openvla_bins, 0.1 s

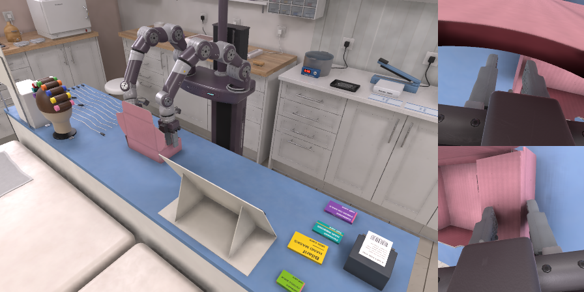R -424 -89 1499, 20 98 5, -82 14 56, 39. L -224 -14 1383, 7 86 50, -81 -24 53, 33. Base. Camera 860, 2 -82 -57

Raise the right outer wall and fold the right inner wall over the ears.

128 132 128 128 124 142 104 128 128 128 128 128 128 92 128 128 128
